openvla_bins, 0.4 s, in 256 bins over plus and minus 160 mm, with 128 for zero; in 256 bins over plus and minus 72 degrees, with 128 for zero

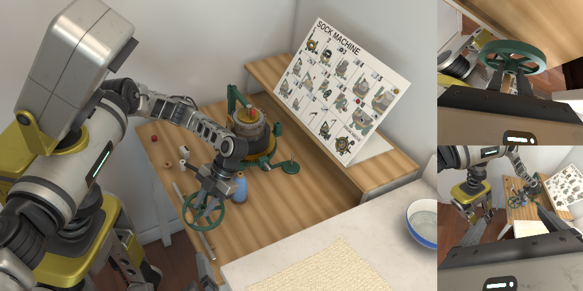R -72 214 632, -13 -25 96, 78 -62 -6, 110. L -46 179 1177, -42 83 37, 72 56 -42, 28. Base. Camera 1061, 0 -72 -69

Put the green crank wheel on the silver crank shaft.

128 128 128 128 128 128 255 137 137 119 133 126 127 0 128 128 128
